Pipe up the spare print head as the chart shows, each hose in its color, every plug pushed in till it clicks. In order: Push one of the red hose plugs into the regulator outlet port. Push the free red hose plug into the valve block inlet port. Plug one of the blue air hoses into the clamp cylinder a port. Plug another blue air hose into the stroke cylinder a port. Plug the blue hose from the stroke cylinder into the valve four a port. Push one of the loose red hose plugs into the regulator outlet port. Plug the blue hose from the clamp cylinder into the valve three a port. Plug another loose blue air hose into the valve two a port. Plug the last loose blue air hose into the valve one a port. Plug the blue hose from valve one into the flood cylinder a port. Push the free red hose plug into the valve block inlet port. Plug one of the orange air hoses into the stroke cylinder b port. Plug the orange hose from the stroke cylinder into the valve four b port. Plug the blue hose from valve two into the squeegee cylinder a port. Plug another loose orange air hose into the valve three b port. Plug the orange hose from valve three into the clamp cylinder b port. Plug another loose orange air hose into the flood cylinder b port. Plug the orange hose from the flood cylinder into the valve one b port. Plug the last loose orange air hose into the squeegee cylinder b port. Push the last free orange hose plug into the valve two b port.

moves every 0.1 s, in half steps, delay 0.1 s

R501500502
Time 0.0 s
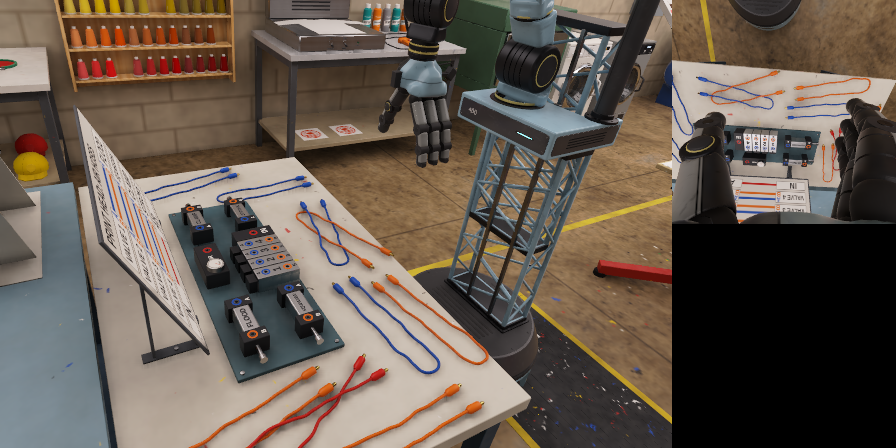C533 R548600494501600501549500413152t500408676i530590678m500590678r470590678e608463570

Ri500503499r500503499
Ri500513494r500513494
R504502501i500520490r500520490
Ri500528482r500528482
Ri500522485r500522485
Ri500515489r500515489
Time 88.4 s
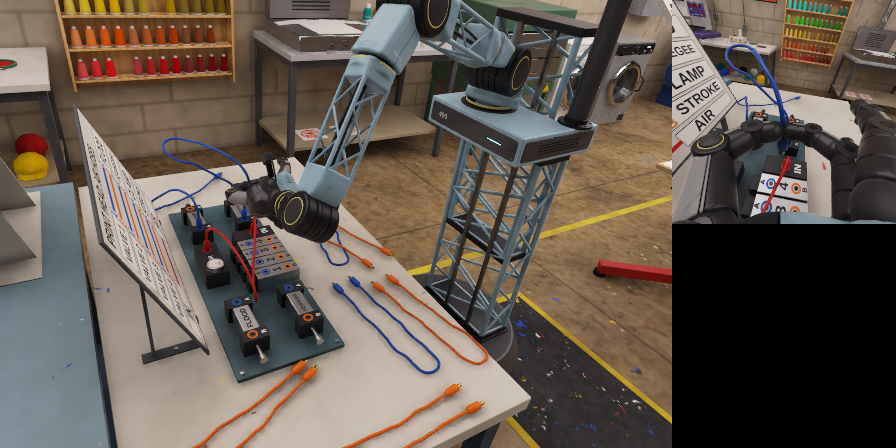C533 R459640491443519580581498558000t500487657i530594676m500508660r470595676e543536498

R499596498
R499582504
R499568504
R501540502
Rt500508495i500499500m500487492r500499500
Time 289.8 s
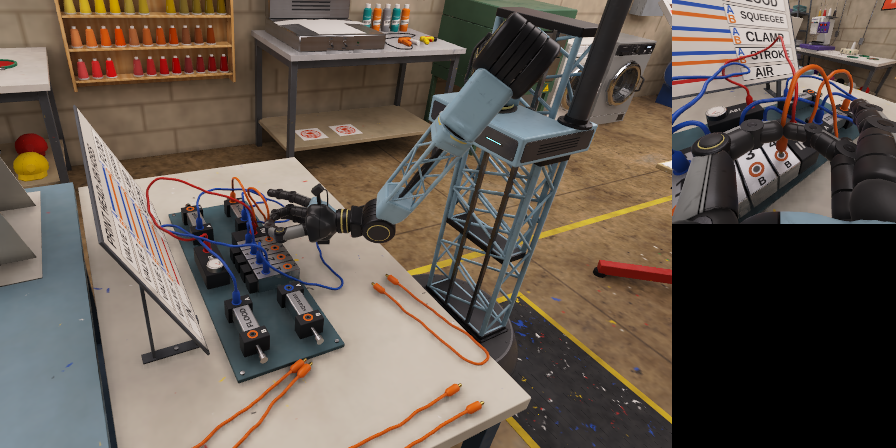C533 R470664497402517513513500599000t500487658i530595677m500508660r470594676e587547470

R501512502
R502512501i500500499m500490494r500501500
R502514501t500508496m500488493e495526496
R502514499t500509495m500486492
R502512499t500510494m500484490
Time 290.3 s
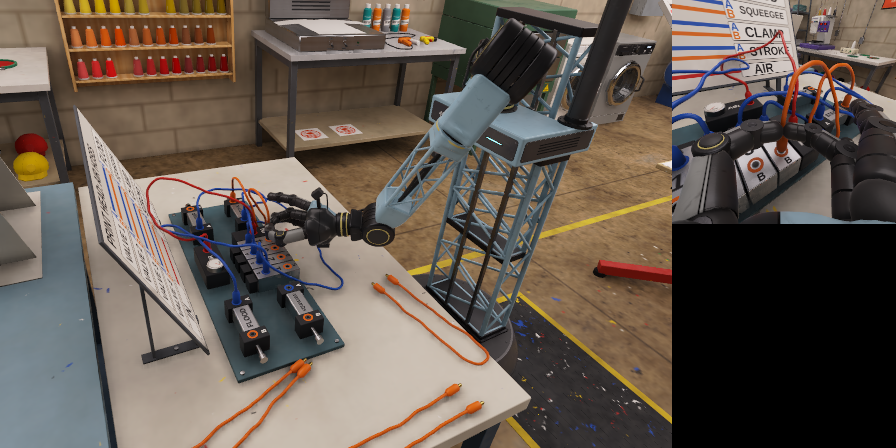C533 R470666497402517513513500599000t500487658i530594676m500508660r470595676e587549469

Rt500511493m500482489
Rt500512492m500481487
R502510501
Rm500481488
Rt500512493
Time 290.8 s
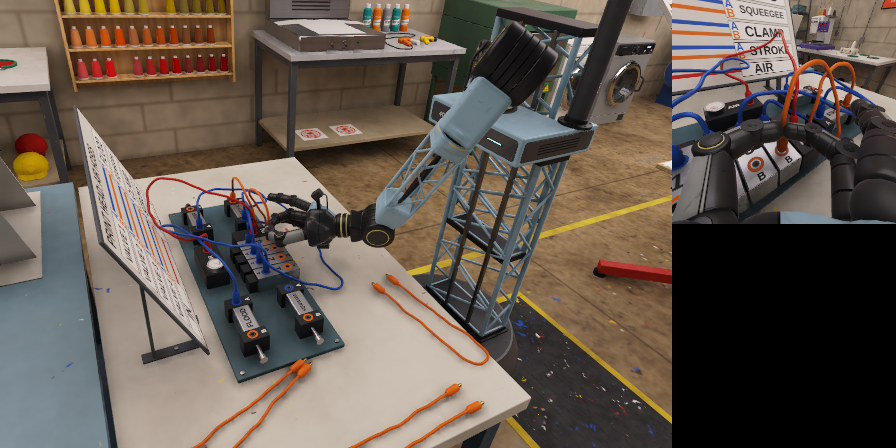C533 R470666497402517513513500599000t500487658i530595676m500508660r470595676e587549469

R502512501t500517489i500502500m500473481r500501499
R502514499t500520486i500501500m500469475
R502518499t500521485m500468474
R502522501
R502524501i500499500r500499501
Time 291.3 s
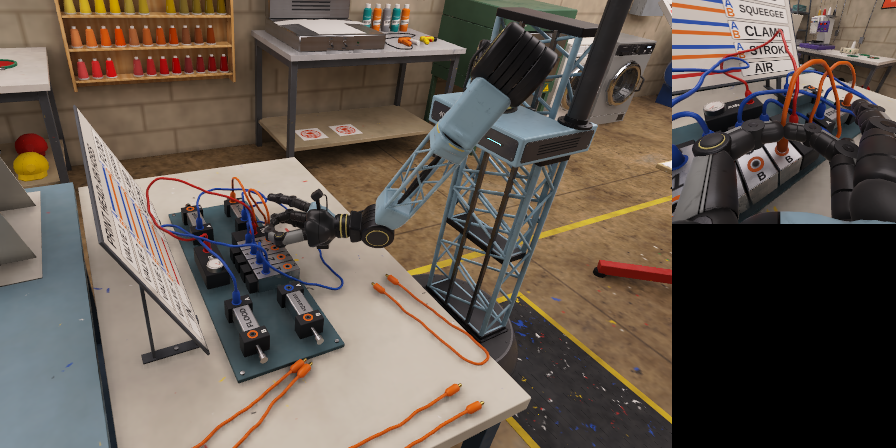C533 R470667497402517513513500599000t500488657i530596676m500507660r470596675e587550469

R502522501
R501524502
R499524502
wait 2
R499524502
R499524502500500500500
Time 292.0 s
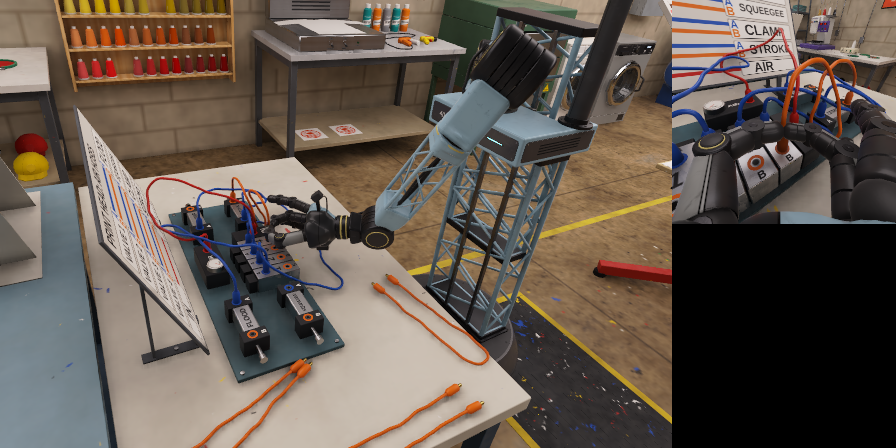C533 R470667497402517513513500599000t500488657i530595676m500507660r470595676e586551469

hold
hold
R502524501
R504524501
R504526501
R506528502
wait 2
R499528502
R495528503
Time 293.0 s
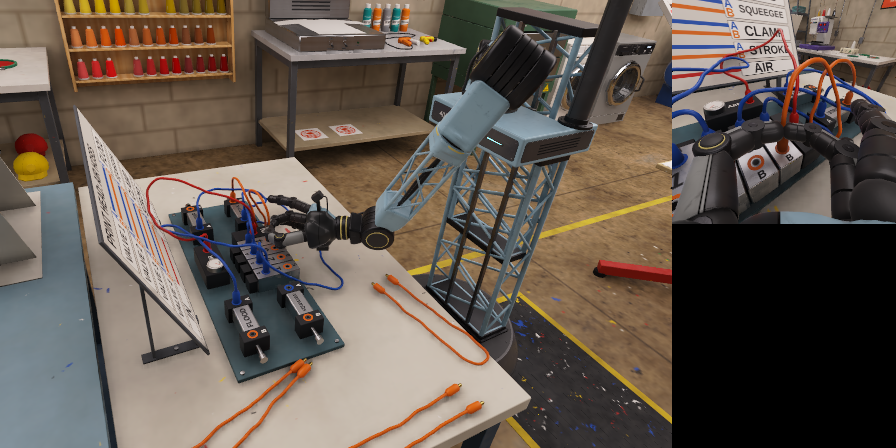C533 R470667497402516513513501599000t500488657i530595676m500507660r470595676e586551469

R493528502
R493528502
hold
hold
R495522503
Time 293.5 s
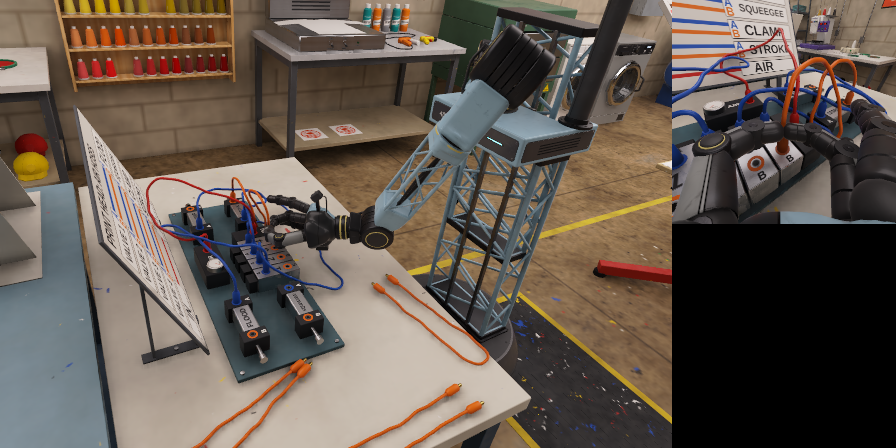C533 R470667497402517513513501599000t500488657i530595676m500508659r470595676e586551469

R495516503
hold
hold
R495516503t500500502i500492502m500487495
Rt500468513i500495501m500513506
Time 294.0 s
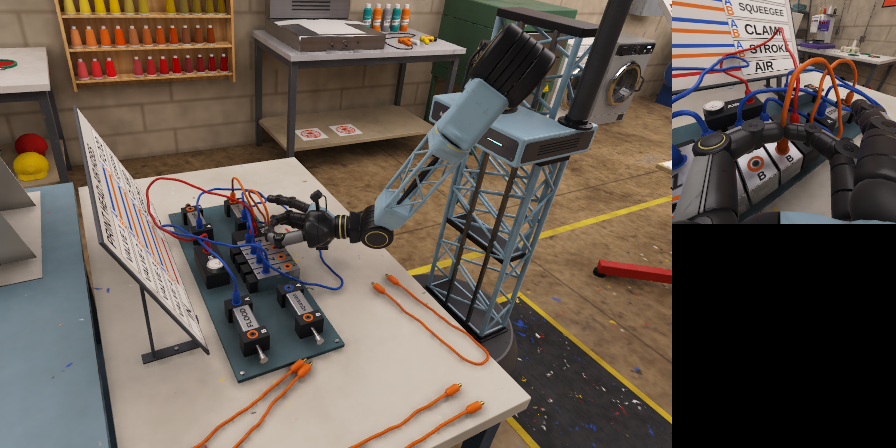C533 R470667497402517513513500599000t500488657i530595676m500507659r470595676e586550469

Rt500470512i500495501m500516508
Rt500465512i500495500m500517508
Rt500472503i500494501m500518506
Rt500495501i500494501m500515505
Rt500512498i500494500m500508504
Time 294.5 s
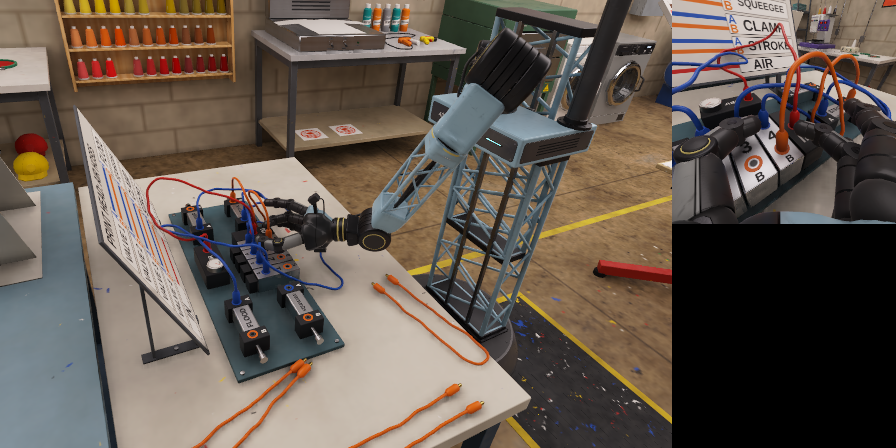C533 R469669498402517513513500599052t500452670i530584678m500527669r470595676e585552469

Rt500518497i500495500m500503504
Rm500502504
hold
Rm500502503
Rm500502503
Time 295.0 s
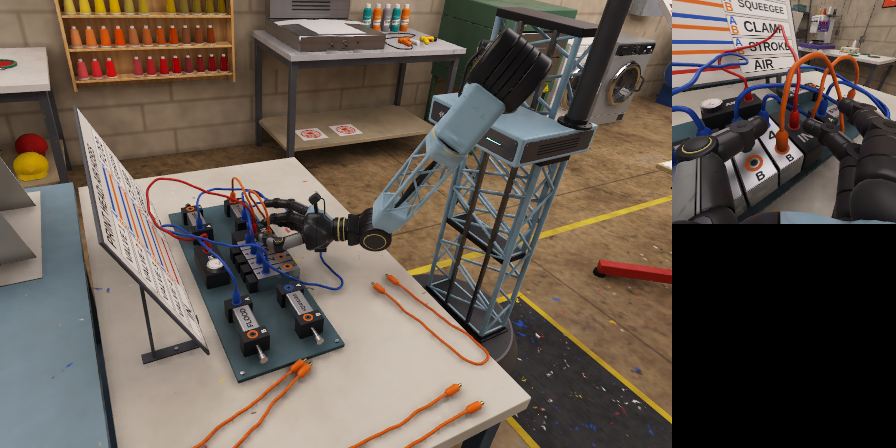C533 R469669497402517513513500599044t500468667i530579678m500536675r470595676e585552469

hold
R515494498499500496500
R539480495497500489500
R548472494495498475500e525422514
R535480494494498458500e532406520
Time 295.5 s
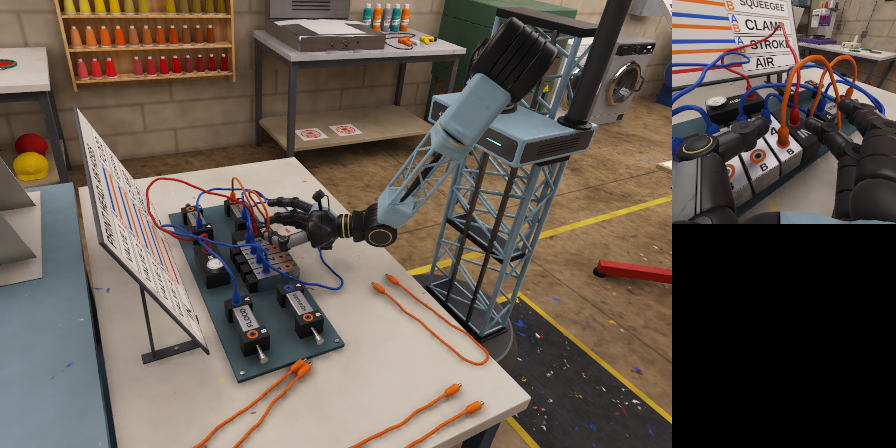C533 R474666496404525512513501599045t500469667i530579678m500537678r470594676e589543470

R521490494494500446500e527404527
R514494494493500439500e510406536
R514494496492500437500e488410545
R513494500493500435500e457408560
R512494502493500433500e424406579
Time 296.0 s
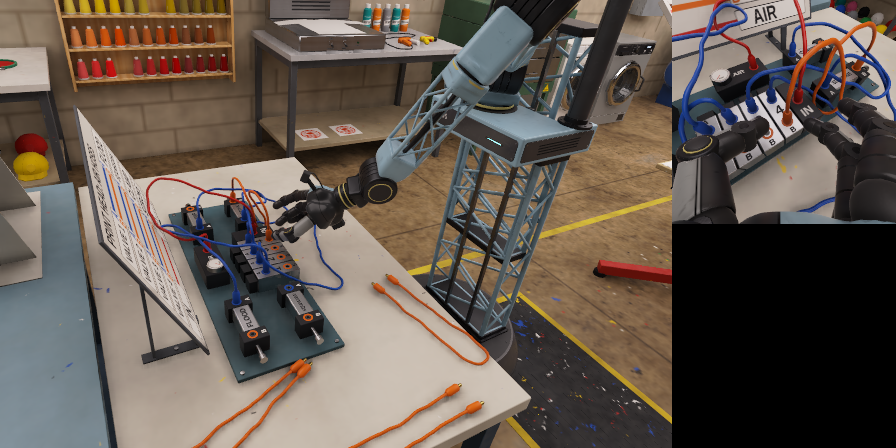C533 R479666494427568508513502599045t500469667i530579678m500537678r470594676e591518480

R510490501494500431500
R509486499494500431500
R512476495492498437500
R514462494494498446500
R519442491495498463500
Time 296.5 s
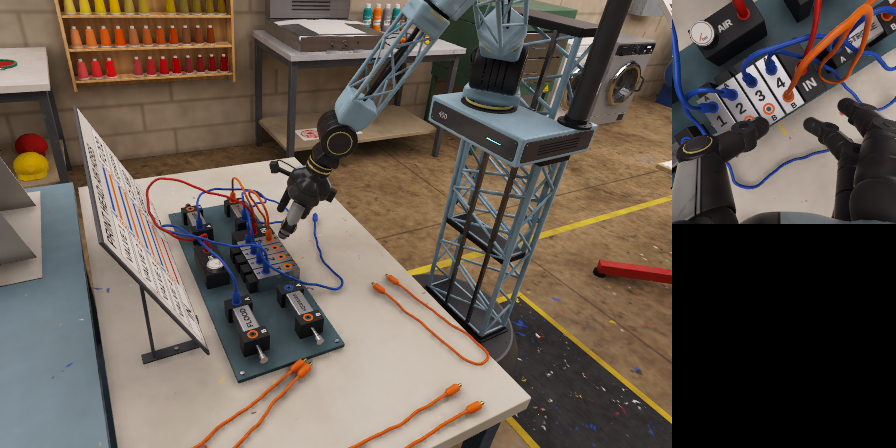C533 R483661493471596503513501599045t500469667i530579678m500537678r470594676e574500501

R526426489
R527422487
R526430489
R515454492
hold
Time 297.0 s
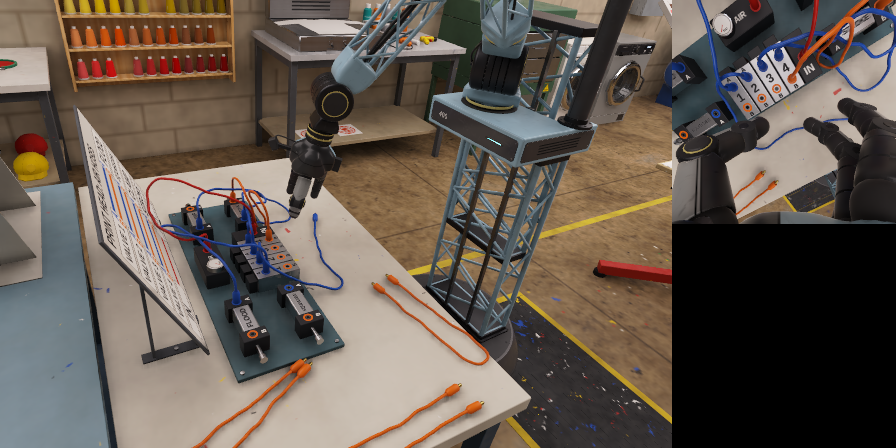C533 R489644490479598502513501599045t500469667i530579678m500537678r470594676e583490507

R502498499
hold
hold
R505474518498490501500t500489499i500540484m500507497r500530480
R508450536495478503500t500492494i500546479m500503491
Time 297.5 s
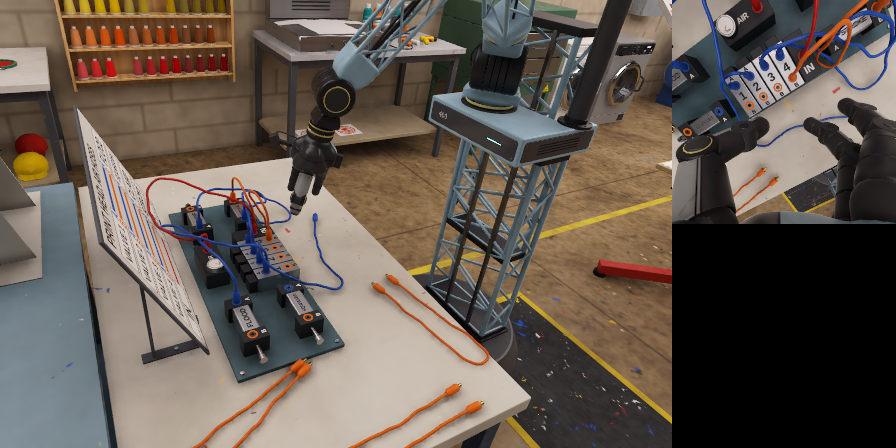C533 R489643490479598501510501599047t500468667i530586677m500538677r470599674e583488508

R512432556494464506500t500497491m500499487
R517436566495452509500t500504492m500493486
R518452570500448513500m500491490
R518470577504448516500t500503498m500490495
R520488579509448517500t500502500m500491499r500501500
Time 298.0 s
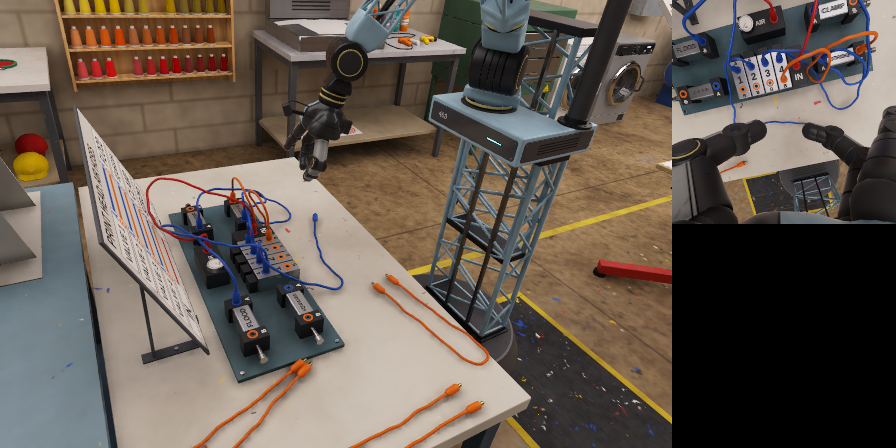C533 R493629506472595490471502596039t500468657i530624657m500531660r470624657e583470536

R521502584518446518500t500502501m500495500
R521520582526446518500t500503501m500496500
R520538573531448514500t500504501
R517556560538450507500t500504501m500499500
R511570545542450500500t500505499i500499501m500497498r500499501
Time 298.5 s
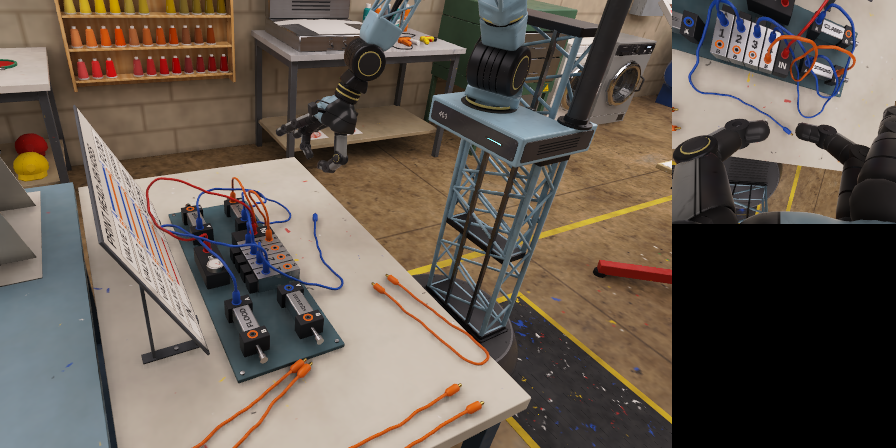C533 R497635525464593495432478570029t500471658i530624657m500524660r470625657e580468543

R509576532544452494500t500501500i500500499m500499500
R506580523542454486500m500498500
R506582521540454479500t500502499i500497502m500495498r500498502
R506586521536454471500t500501500i500501499m500501500r500500499
R506590521531456466500i500501500
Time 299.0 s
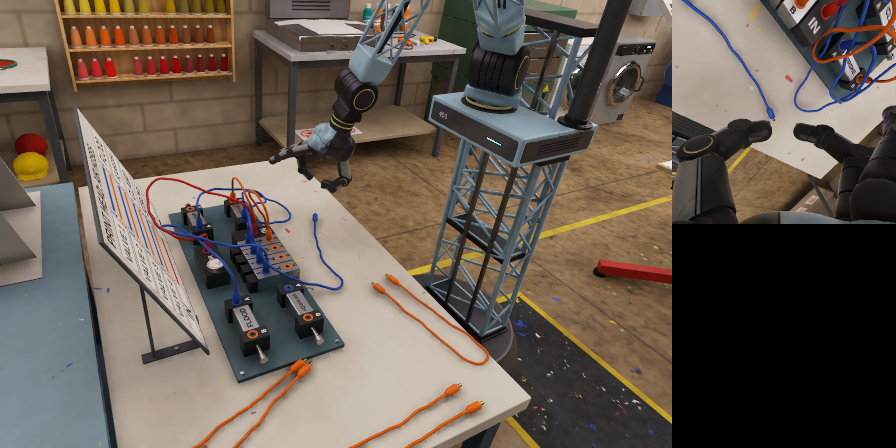C533 R499655532476596514407473525023t500474657i530623658m500520659r470623658e570483523

R504598520524460463500i500502499r500502498
R505596518516466467500r500505496
R504586514507480477500r500505496
R505560506502490488500
R503530503
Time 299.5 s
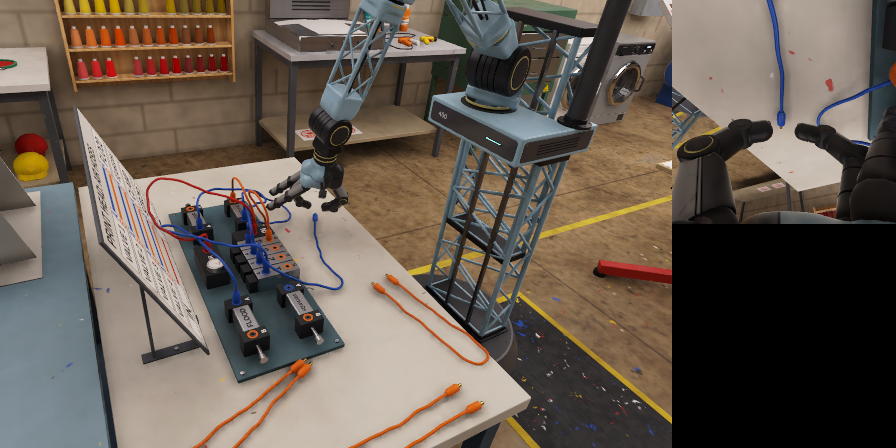C533 R501676535495597523400495499026t500474658i530625657m500524660r470625657e550500520

R502508501
hold
hold
R499526510499502502500t500501500m500499500r500501499
R499550518t500505500m500496500
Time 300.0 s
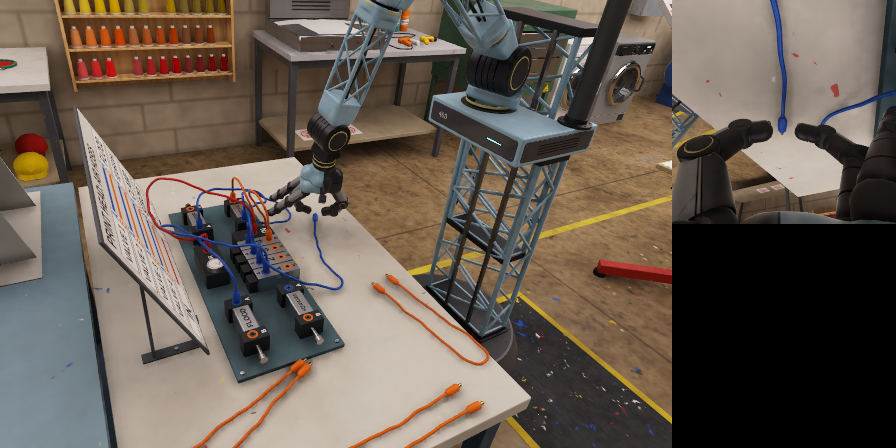C533 R500678535495597522400495499026t500474657i530625657m500524660r470624658e548502520

R498558520m500495500
R498544512t500502500m500497499r500501499
R502522507t500507497i500497503m500488494r500499501
Rt500501500i500500499m500499500r500502498
R502502501t500502499i500499501m500495499r500501499
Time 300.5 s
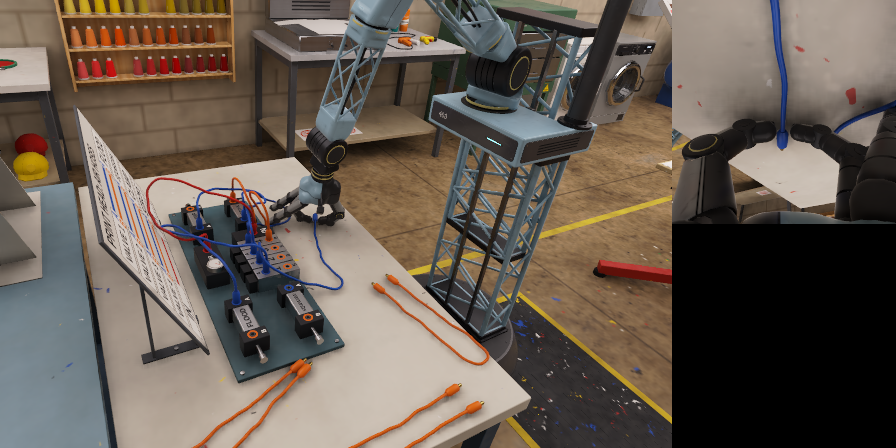C533 R500687538494597523400494499010t500481656i530624658m500514657r470622659e543509518

Rt500499502i500501499m500505504r500503497
Rt500499501m500503502
Rr500504496
Rt500500501m500500501r500503497
Rt500504500m500496500
Rt500505501m500495500
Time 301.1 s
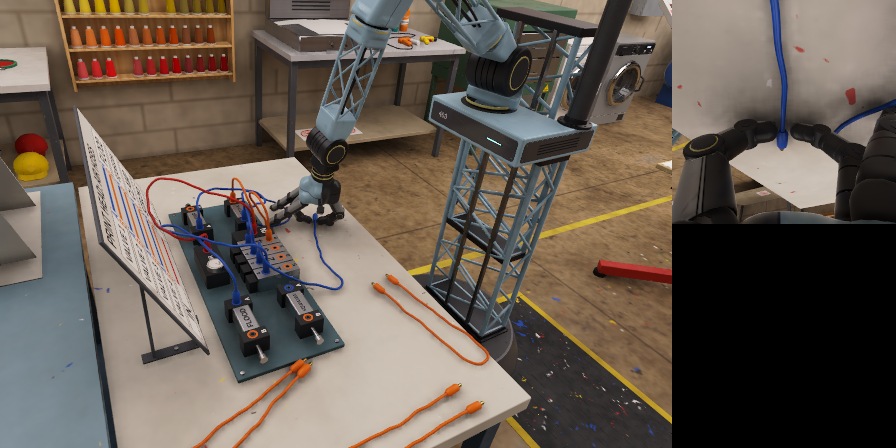C533 R500687538494597522400494499014t500480657i530624658m500518660r470622660e543509518

Rm500495500
Rt500504500m500495500
Rt500503500m500495500
Rt500504500m500495500
Rt500502498i500500499m500495497r500503497
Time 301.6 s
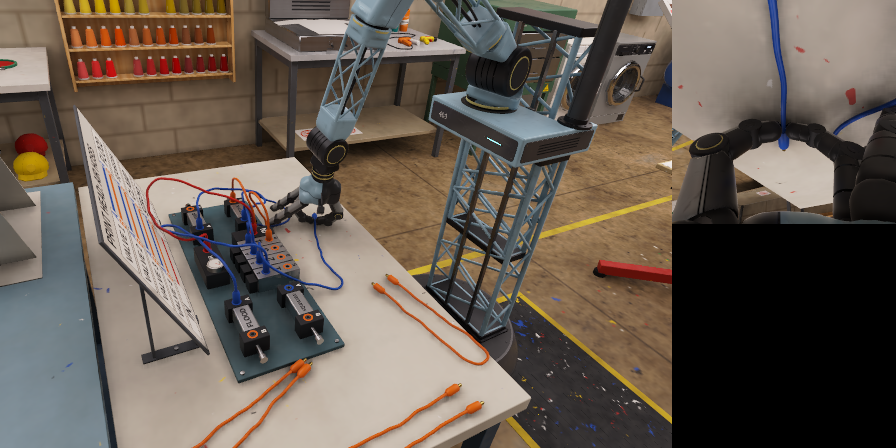C533 R500687538494597522400494499003t500485658i530624658m500512661r470621660e543509518

Rt500507496i500497502m500487493r500499500
Rt500512493i500493505m500481488r500496504
R501502502t500512493i500492506m500481488r500493505
R501490502i500493505m500483489r500494505
R501472502i500494505r500492505
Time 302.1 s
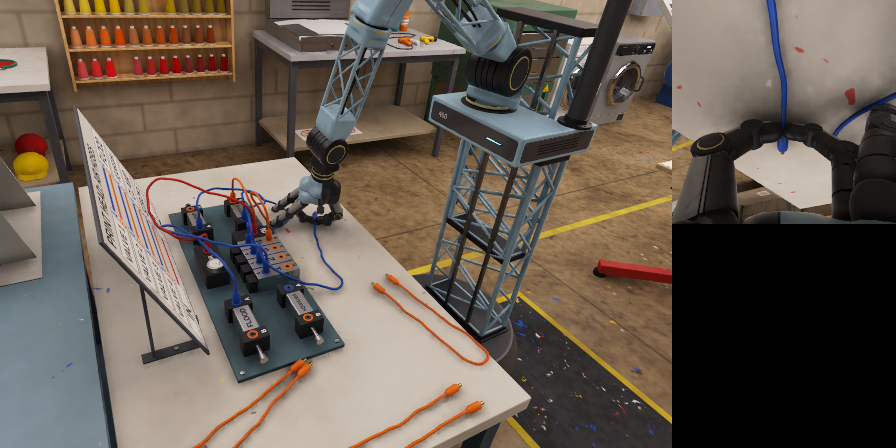C533 R500687538494597522400494499000t500487657i530615665m500508659r470614666e543508518

R503460503i500496503m500483489r500492505
R503458503t500507496i500499501m500488493r500492505
R502470501t500505498i500499501m500492496r500492505
Rr500493504
hold
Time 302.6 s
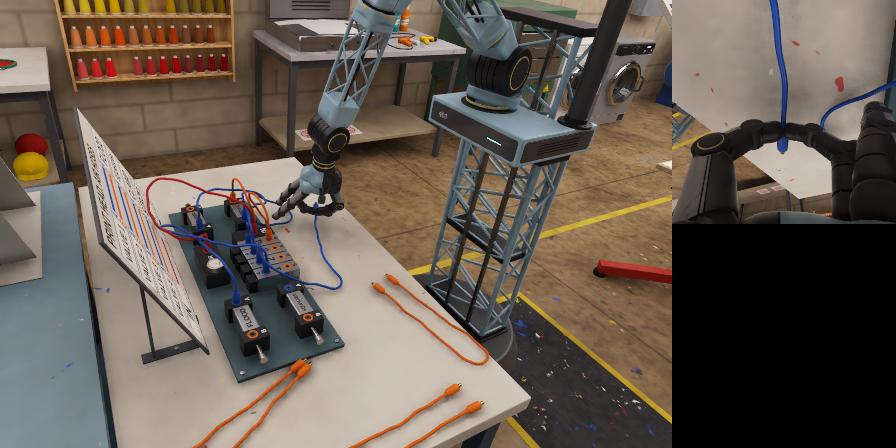C533 R500679538494597522400494499000t500487658i530608670m500509660r470603673e547502521

Rm500491495
Rr500498501
R501490502t500506497r500498501
R502464501
R504432501
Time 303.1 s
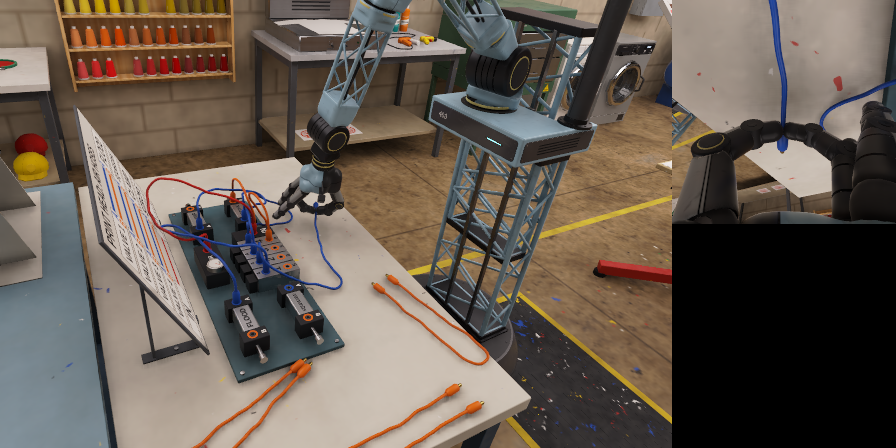C533 R500677538494597523400495499000t500487658i530608671m500509660r470599675e548500522

R506404502r500499500
R508388502500502500500
R506382502499508502500t500507496m500489493r500499500
R510396501497512503500t500508495m500487492r500498501
R517446493494516505500t500510495m500485491
